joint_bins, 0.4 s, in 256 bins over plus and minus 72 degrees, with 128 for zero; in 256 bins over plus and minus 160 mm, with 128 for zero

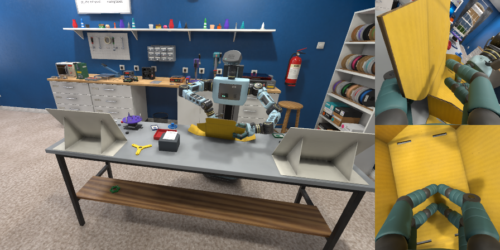R joints 88 35 -96 93 100 -57 63, 514 -29 25, 8 46 -88, 99 -16 0, 0, tips 19 -6 130, 19 7 131, -19 6 129, -19 -7 129. L joints 59 34 -57 59 139 -61 41, 627 94 92, 20 -96 -20, -76 -29 59, 26, tips 19 21 131, 19 -21 131, -19 -22 131, -19 20 131. Torso joints 543. Base. Camera 1760 105 637, -87 -26 -42, -30 96 2

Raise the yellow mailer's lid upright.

128 128 128 128 128 128 128 0 128 128 128 128 128 128 128 128 128 128 128 128 122 133 134 141 125 125 104 54 128 128 128 128 129 128 128 129 127 128 128 128 128 128 128 128
